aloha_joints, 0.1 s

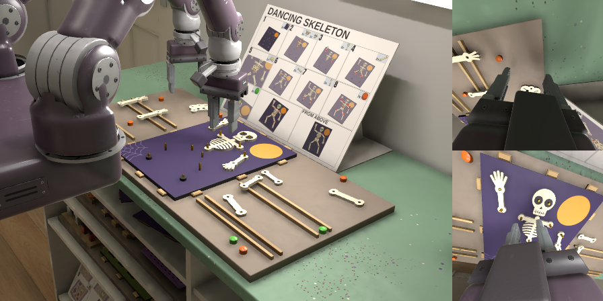R joints -27 48 14 80 0 38 0, 484 22 67, 1 0 -100, 45 -90 0, 36. L joints 11 56 11 67 0 45 59, 560 288 58, -1 0 -100, 94 -34 -1, 71. Torso joints 711. Base. Camera -231 -925 610, 54 71 -46, 80 -60 2
[0.194, 0.985, 0.200, 1.171, -0.002, 0.791, 1.036, 0.76, -0.463, 0.844, 0.242, 1.389, -0.003, 0.660, 0.005, 0.38, 0.711, 0.000, 0.000, 0.000]

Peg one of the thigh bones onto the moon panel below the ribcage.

[0.194, 0.984, 0.200, 1.172, -0.002, 0.790, 1.036, 0.76, -0.378, 0.702, 0.329, 1.582, -0.002, 0.522, -0.308, 0.38, 0.711, 0.000, 0.000, 0.000]
